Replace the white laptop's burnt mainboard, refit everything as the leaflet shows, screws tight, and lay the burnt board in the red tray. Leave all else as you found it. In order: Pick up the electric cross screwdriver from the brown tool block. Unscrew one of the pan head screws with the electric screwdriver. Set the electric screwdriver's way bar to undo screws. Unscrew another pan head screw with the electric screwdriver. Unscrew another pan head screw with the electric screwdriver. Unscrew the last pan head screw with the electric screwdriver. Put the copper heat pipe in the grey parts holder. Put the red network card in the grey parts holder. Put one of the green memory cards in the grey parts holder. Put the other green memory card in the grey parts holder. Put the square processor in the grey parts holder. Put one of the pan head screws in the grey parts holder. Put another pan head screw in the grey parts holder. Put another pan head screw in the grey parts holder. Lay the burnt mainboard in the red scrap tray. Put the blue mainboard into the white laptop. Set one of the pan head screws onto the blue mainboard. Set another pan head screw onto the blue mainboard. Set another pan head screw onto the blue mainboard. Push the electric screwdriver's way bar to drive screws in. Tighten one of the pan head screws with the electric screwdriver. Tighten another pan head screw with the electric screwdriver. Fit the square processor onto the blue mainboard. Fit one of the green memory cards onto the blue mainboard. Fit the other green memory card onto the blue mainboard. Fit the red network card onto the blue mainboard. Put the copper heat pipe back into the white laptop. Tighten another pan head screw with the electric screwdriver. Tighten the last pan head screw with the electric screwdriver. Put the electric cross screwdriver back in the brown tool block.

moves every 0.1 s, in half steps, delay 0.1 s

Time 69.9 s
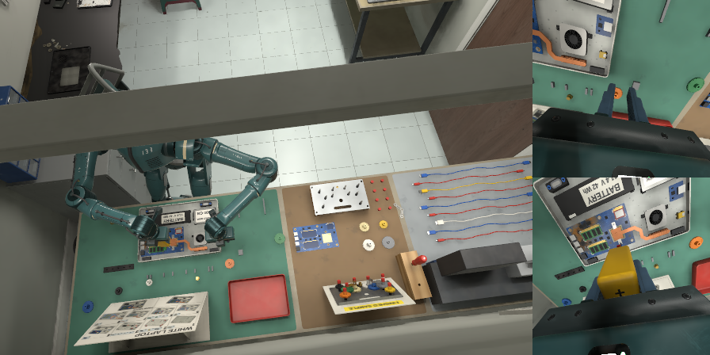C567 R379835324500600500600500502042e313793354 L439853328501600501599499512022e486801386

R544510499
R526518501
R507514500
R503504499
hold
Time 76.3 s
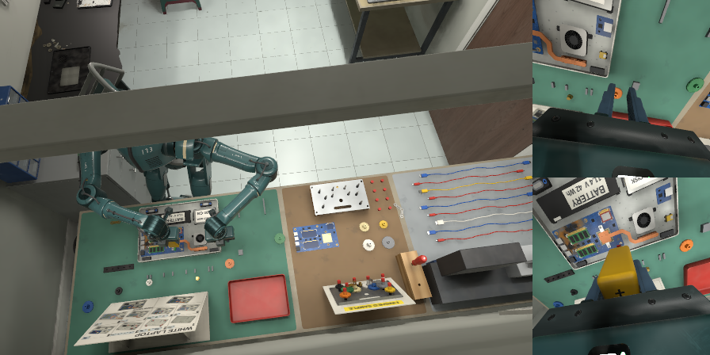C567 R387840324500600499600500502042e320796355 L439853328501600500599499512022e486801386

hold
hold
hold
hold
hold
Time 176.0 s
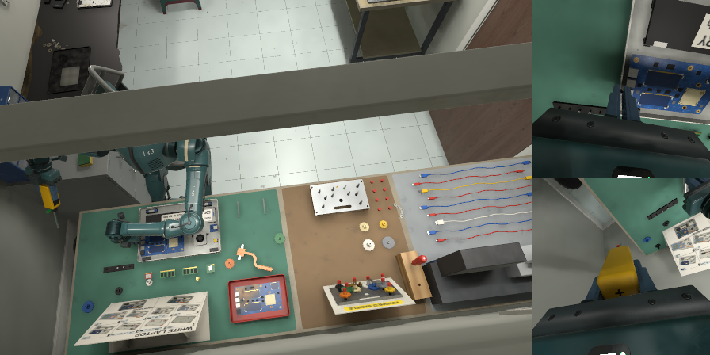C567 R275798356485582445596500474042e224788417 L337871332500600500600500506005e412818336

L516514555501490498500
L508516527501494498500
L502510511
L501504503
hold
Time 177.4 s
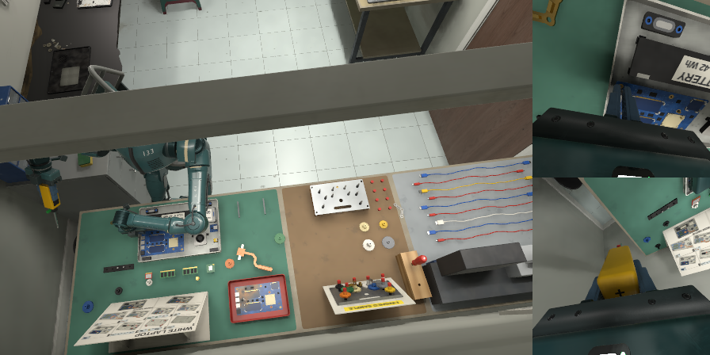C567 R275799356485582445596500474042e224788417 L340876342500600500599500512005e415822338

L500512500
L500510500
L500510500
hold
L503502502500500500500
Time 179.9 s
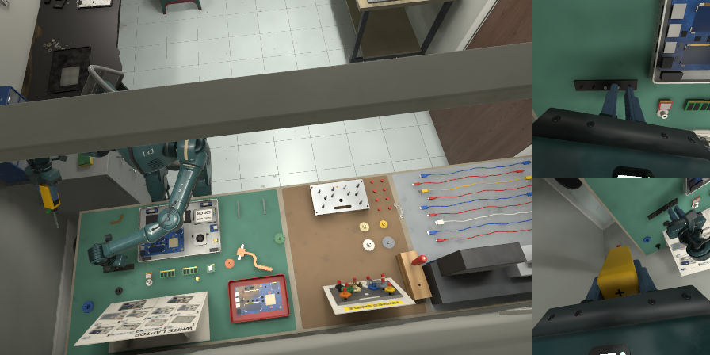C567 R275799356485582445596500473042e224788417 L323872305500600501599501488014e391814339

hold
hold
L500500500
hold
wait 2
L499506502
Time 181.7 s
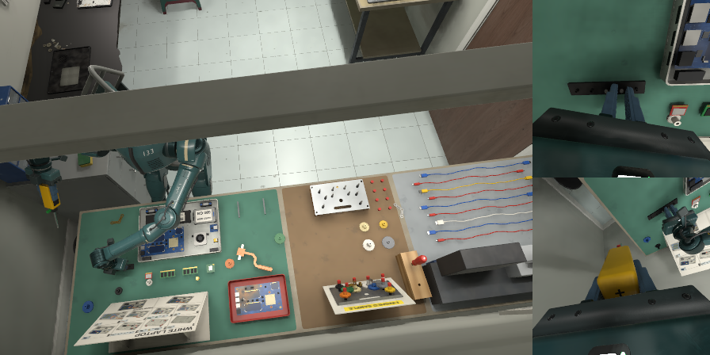C567 R275799356485582445596500474042e224788417 L322880304500600500599500487014e388817341

L500500500500500500497
hold
hold
L500498500500500500497
hold
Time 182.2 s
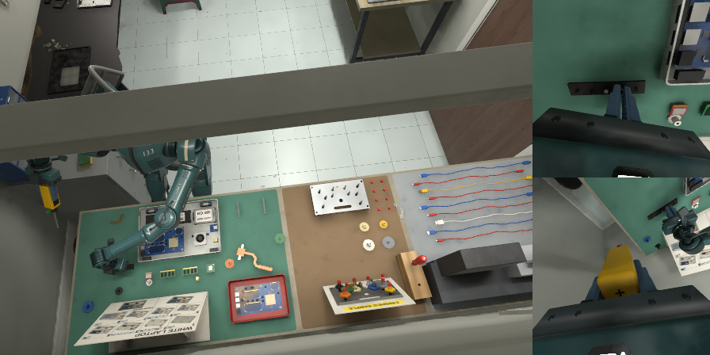C567 R275799356485582445596500474042e224788417 L322880304500600500599500486005e388817341

L500496500
L500492500500500500504
L500484500
L505470506
L517460517500496500500
L535466534500494500500
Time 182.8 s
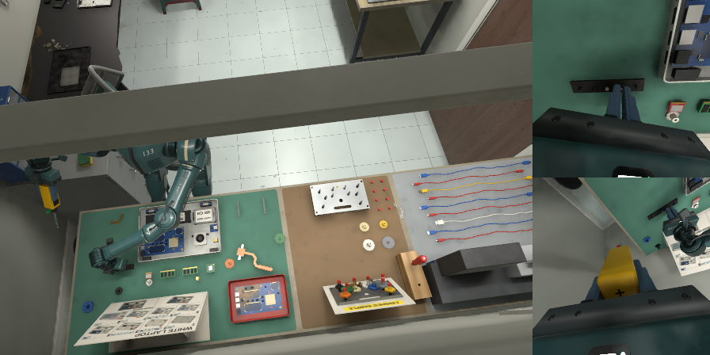C567 R275798356485582445596500474042e224788417 L322877304500600500599500486005e389816340

L556478553502490501500e589508481
L570490568502488501500
L578496573503486499500
L577498575501486498500
L577498575501486498500
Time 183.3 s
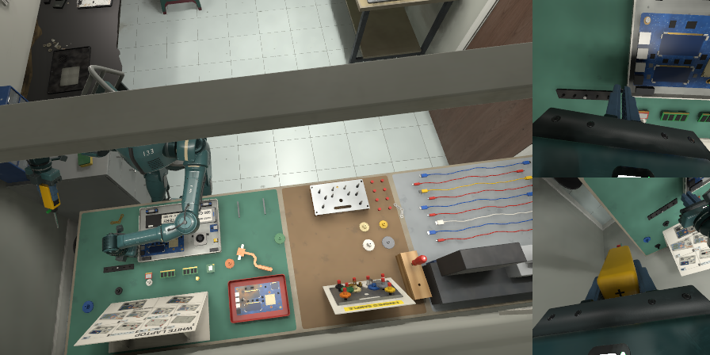C567 R275799356485582445596500474042e224788417 L337872318499600499600501495005e411816336

L575498574501488498500
L577498575503488499500
L577500575503486499500
L574502573503486499500
L560508558501490498500
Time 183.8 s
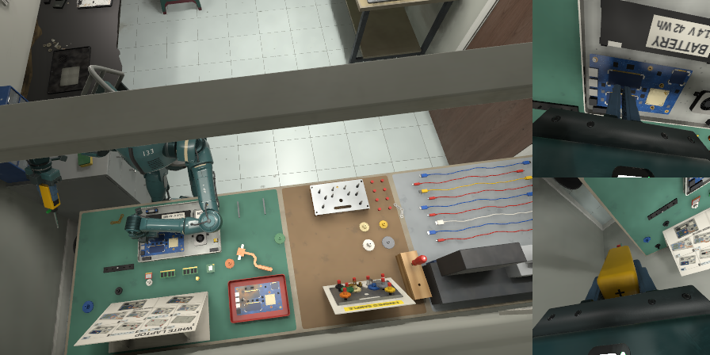C567 R275799356485582445596500474042e224788417 L357871337499600499600501507005e433818339

L539516539501494498500
L520518521
L507510507
hold
hold
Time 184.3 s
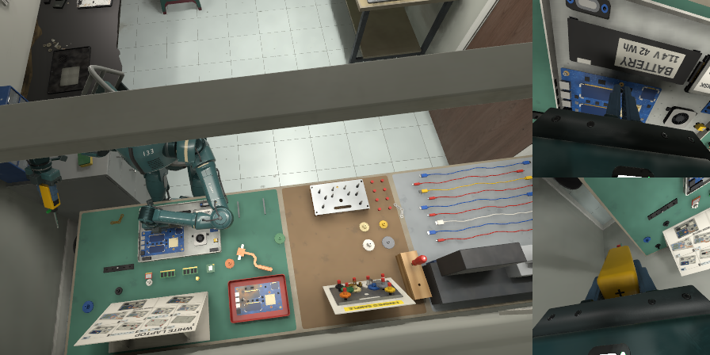C567 R275799356485582445596500473042e224788417 L366873346500600500599500512005e441820342

hold
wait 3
L500508500
L500514500
L500518500
L500518500
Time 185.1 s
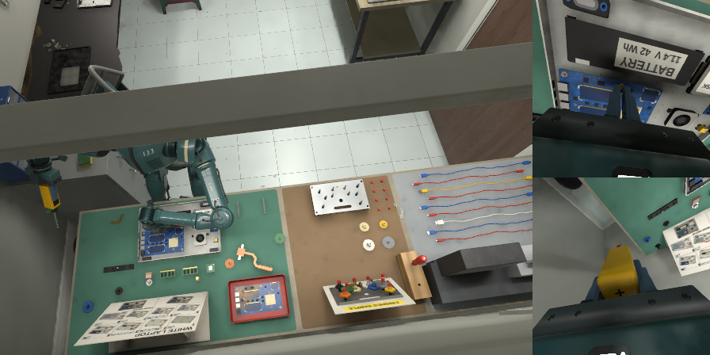C567 R275799356485582445596500474042e224788417 L366875345500600500599500512005e441821342

L502514501
L502510501
L500510500
L500510500
L500506500
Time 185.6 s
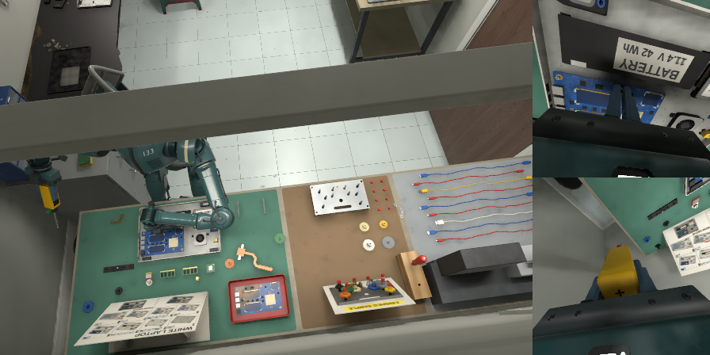C567 R275798356485582445596500474042e224788417 L366878346500600500599500512005e441822343

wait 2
L500502500
L500498500
L500496500
hold
L501500498
L501504498
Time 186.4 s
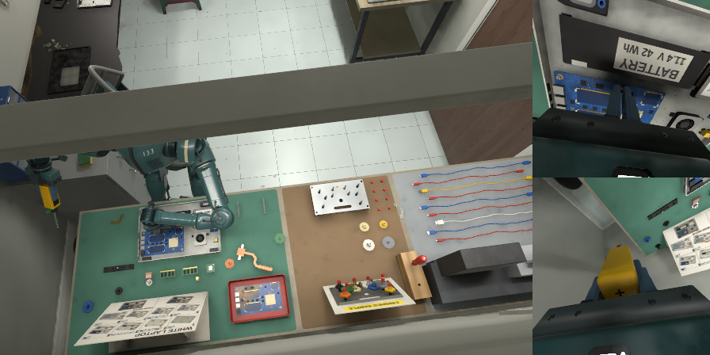C567 R275799356485582445596500473042e224788417 L366878346500600500599500512005e441822343

L500506500
L500506500
L500504500
hold
hold
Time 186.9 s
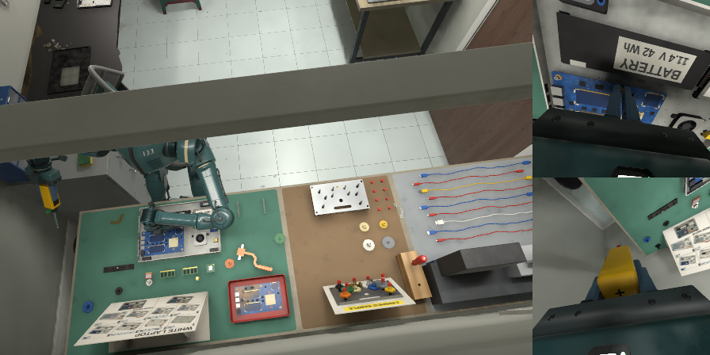C567 R275798356485582445596500474042e224788417 L366879345500600500599500512005e441823343

L502500501500500500514
L502500501500500500509
hold
hold
L500498500
L500490500
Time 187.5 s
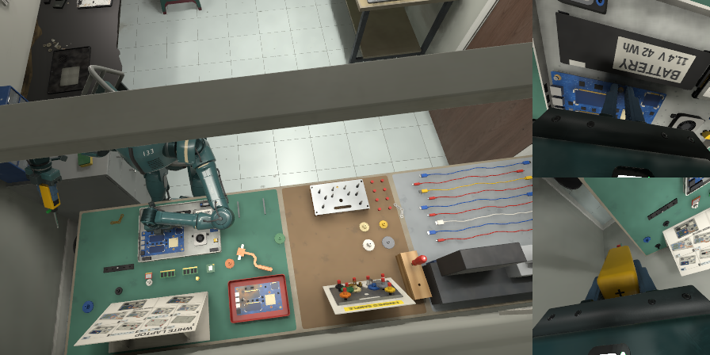C567 R275798356485582445596500474042e224788417 L366879345500600500599500512014e441823343

L497478498
L481464485500502500500
L463460469500504500500
L440472449500508500500
L426488434500512500500
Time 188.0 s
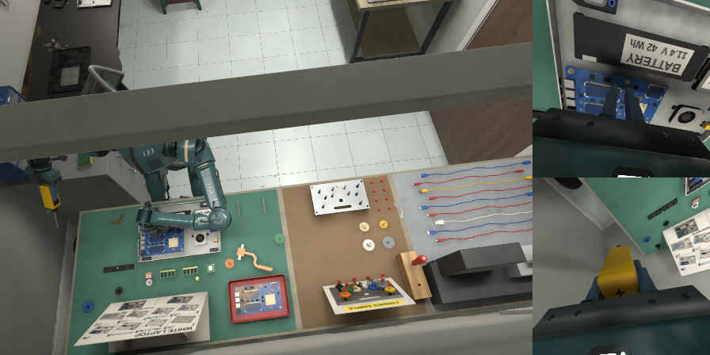C567 R275798356485582445596500473042e224788417 L362873342500600500599500510014e438820341

L418498429500512500500
L415500427500512500500
L415500427500512500500
L416500425500514500500
L416500425497514501500
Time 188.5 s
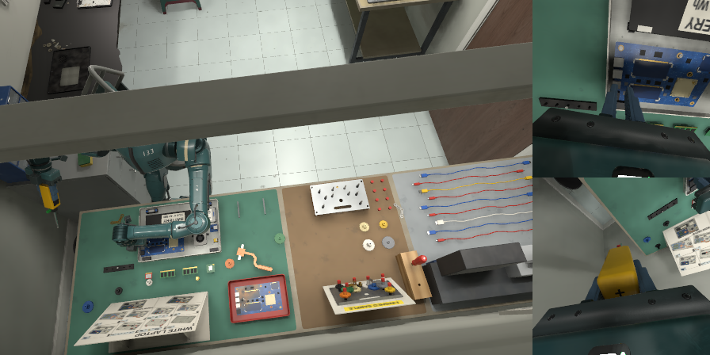C567 R275798356485582445596500473042e224788417 L342871325500600501600500500014e416817336

L417500426497512501500
L423502432497512501500
L429504437499510502500
L445510450499508502500
L462516467497506501500
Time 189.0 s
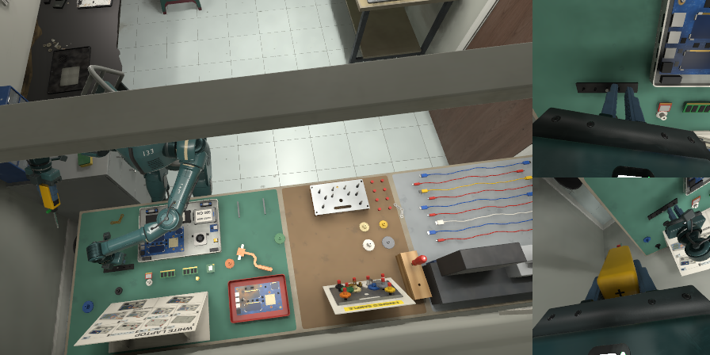C567 R275798356485582445596500473042e224788417 L321871307501600501599500489014e388813340

L481516482
hold
L499504497
hold
hold
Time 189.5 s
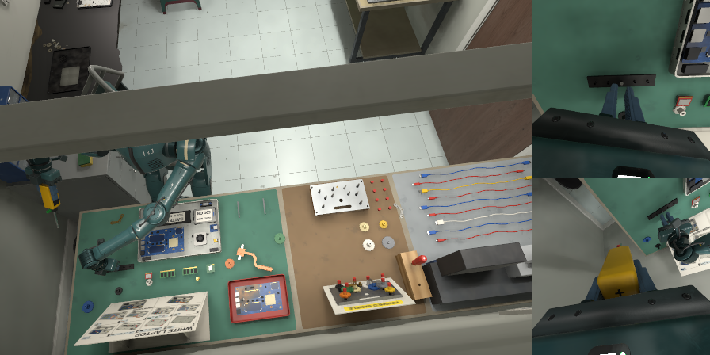C567 R275798356485582445596500474042e224788417 L316874302500600500599500487014e378813344

hold
hold
L499506502
L501514503
L499524504
L502526504
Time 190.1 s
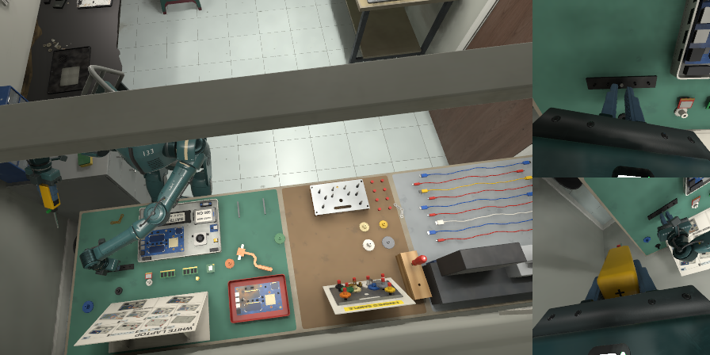C567 R275799356485582445596500473042e224788417 L316876303500600500599500487014e378814344

L501522503
L502514501
hold
L500502500
hold
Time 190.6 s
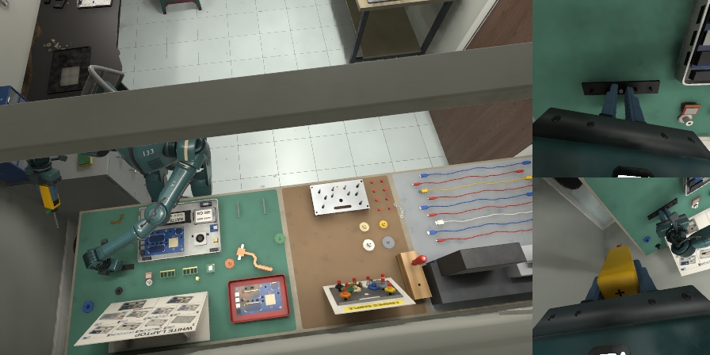C567 R275798356485582445596500474042e224788417 L316880303500600500599500487014e378816345

L500500500500500500495
hold
L500498500500500500497
hold
L500500500500500500497
L500500500
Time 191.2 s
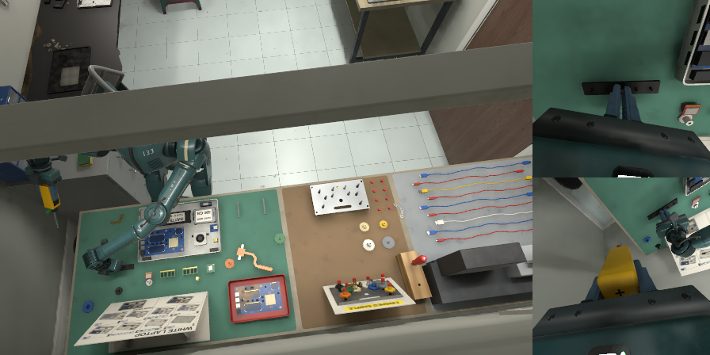C567 R275799356485582445596500474042e224788417 L316880303500600500599500487006e377816345

hold
L500498500500500500504
L500492500
L500484500
L511470502
L526462508500498500500
L551466514502494501500
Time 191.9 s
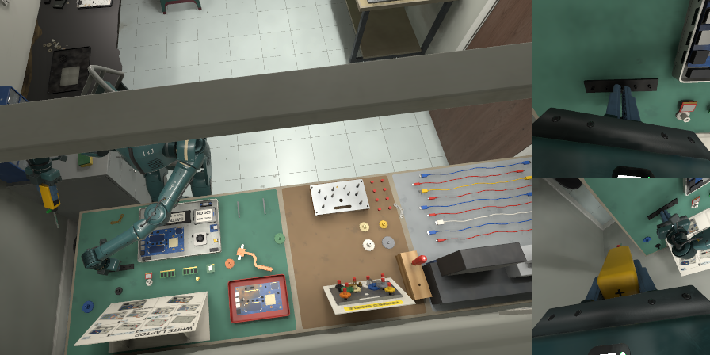C567 R275798356485582445596500474042e224788417 L316877303500600500599500487005e379815344

L579478523502492501500
L599492529500490500500e627516471
L607498532501488498500
L607498532503488499500
L607498532503490499500
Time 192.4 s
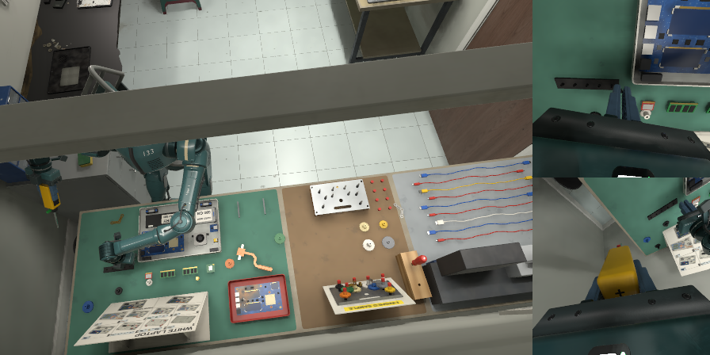C567 R275799356485582445596500474042e224788417 L336872309500600499600500494005e407816336

L605498534503490499500
L604498533501490498500
L605498531501488498500
L605500531503488499500
L605500531503488499500
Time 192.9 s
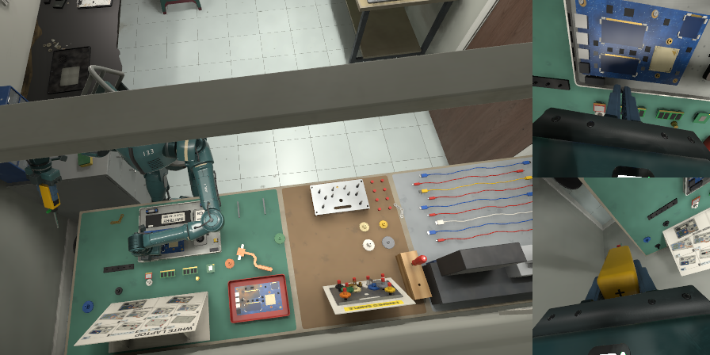C567 R275799356485582445596500474042e224788417 L363871317500600499600500504005e436816339

L600502530501490498500
L582508525501492498500
L555516516
L529516508500498500500
L509510504500498500500
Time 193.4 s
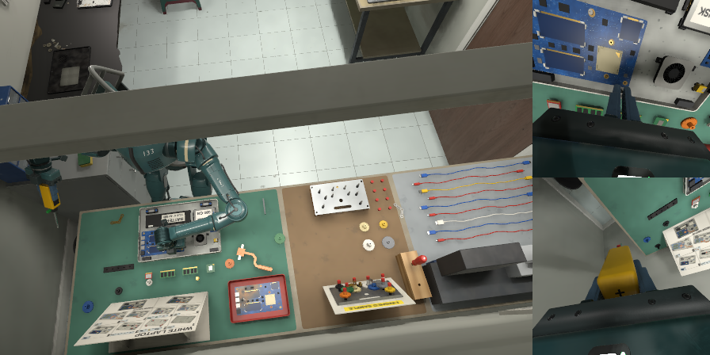C567 R275798356485582445596500474042e224788417 L386872323500600500599500512005e457815349

L502502501
hold
hold
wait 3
L500508500
L499514502
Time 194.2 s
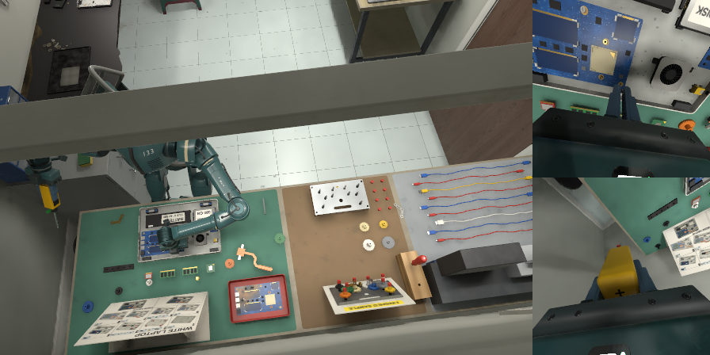C567 R275799356485582445596500474042e224788417 L387873324500600500599500513005e458816350

L499518502
L498518499
L500516500
L500512500
L500510500
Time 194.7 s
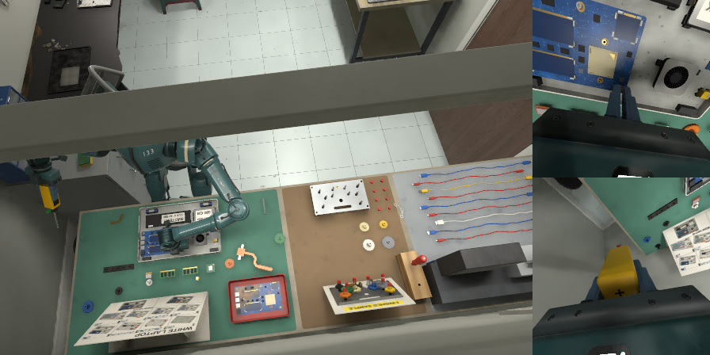C567 R275799356485582445596500474042e224788417 L387877324500600500599500513005e457818350

L500510500
hold
hold
hold
L500500500500500500515
L500500500500500500509
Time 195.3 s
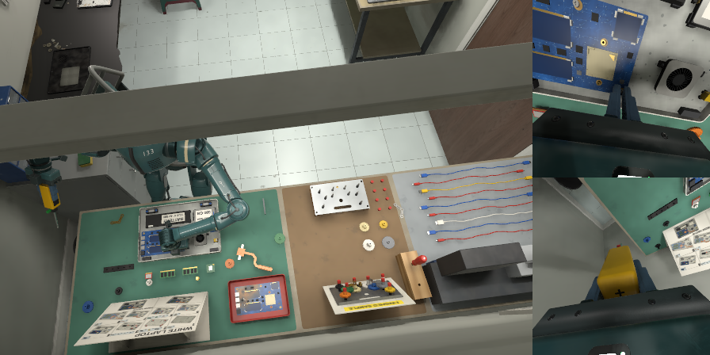C567 R275799356485582445596500474042e224788417 L387879324500600500599500513005e457818350

hold
hold
R509502497502498497500 L500494500
R525510488506496492500 L500484500
R546520479509492484500 L495464497501502503500
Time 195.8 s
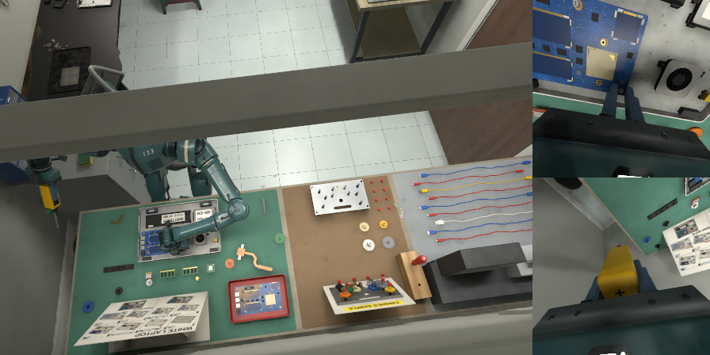C567 R276799356486582445597499474042e224788416 L387879324500600500599500512014e457818350

R569528467513490475500 L483440493500504510500
R582532462516488470500 L466424486499506519495
R586536460519486469500 L452418479501508527500
R586536460516484470500 L442420475500510532497
R585534461517486468500 L436420473501512534497
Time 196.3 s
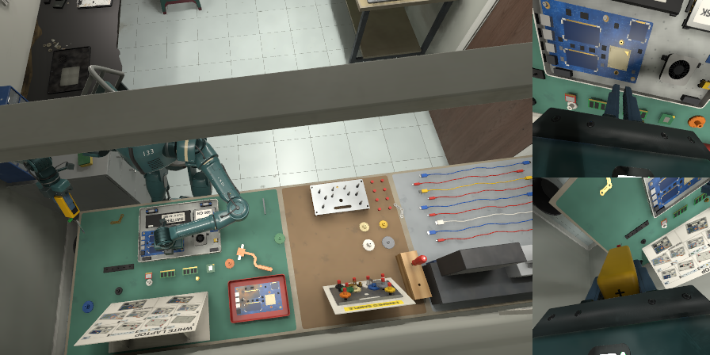C567 R293806347509589456597482481042e227787404 L380864321488599500599512508008e457814349

R585532461517486468500e520512446 L435420475499512536500
R586532460517486468500e523514445 L438418474499512536500
R585530461516486470500e526518445 L439420475499512536500
R585530461517486468500e529524444 L438418474499512536500
R586530460517486468500 L437420476501512534500
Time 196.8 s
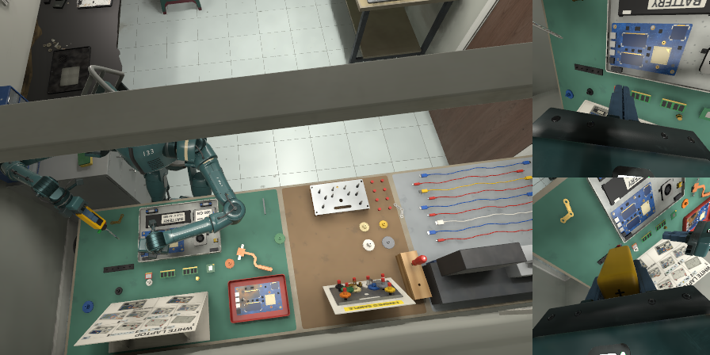C567 R315816337538588473590458488042e233791389 L364843315458591503591542498001e453811346

R586530460517486468500 L438426477499512533500
R574526466515488471500 L439458487499508526500
R557518474510490478500 L438504498500506517500
R534508482506494485500 L441536508
R516502491 L454544510
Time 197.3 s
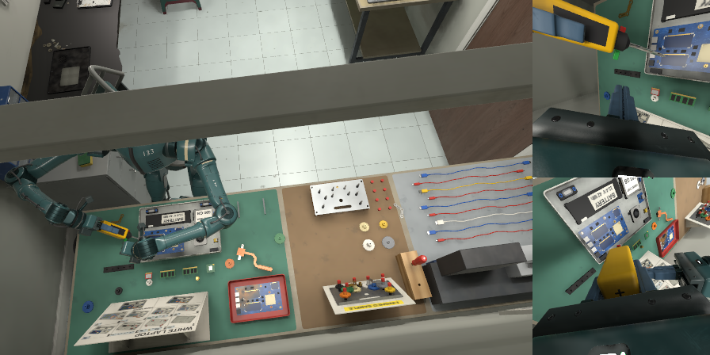C567 R335823328561579490578438490042e242799375 L348829310437577508577563491001e444812341

L473530508499500502500
L489514505
hold
L500500500
hold
L501500503
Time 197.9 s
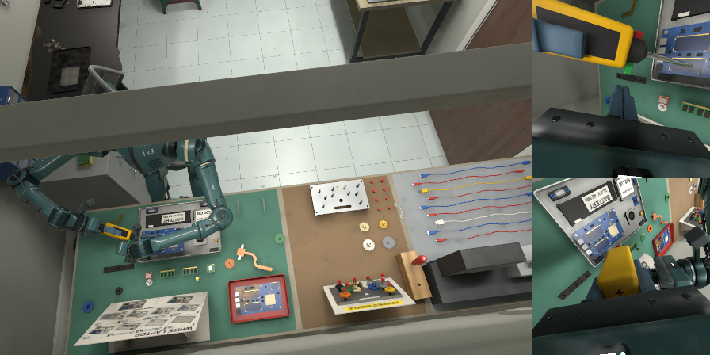C567 R337824327564577492576436490042e243801374 L341836312436577509576564490001e440815341

L503500507
L502500511
L501500513
L501500513
L502500511
